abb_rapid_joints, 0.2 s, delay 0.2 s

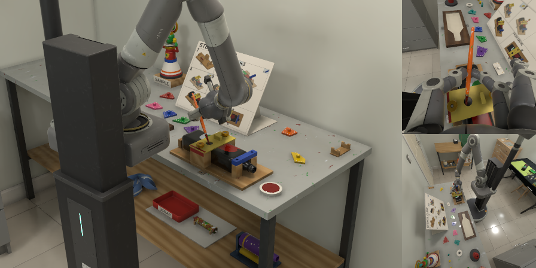R joints 73 23 28 141 30 63 -81, 369 -36 158, 29 73 -62, 93 -36 0, 4, tips 0 -15 175, 30 98 175, 0 13 177, -30 103 173. Torso joints 754. Base. Camera -966 -1133 950, 69 57 -45, 63 -78 -1
MoveAbsJ [72.7,22.7,28.0,141.4,30.0,62.9,-80.7], vmax, fine, tool0;
g_MoveTo 4.5;
Set_thumb [0.0,-15.0,174.8];
Set_index [30.3,98.0,175.4];
Set_middle [0.0,12.8,177.5];
Set_ring [-30.3,103.0,173.4];
Set_torso [754.0];
Set_base [0.0,0.0,0.0];

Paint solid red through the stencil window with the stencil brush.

MoveAbsJ [71.4,23.4,28.3,140.0,30.7,62.5,-79.4], vmax, fine, tool0;
g_MoveTo 0.0;
Set_thumb [0.0,7.6,162.9];
Set_index [30.3,98.0,175.5];
Set_middle [0.0,-25.0,155.6];
Set_ring [-30.3,108.3,169.7];
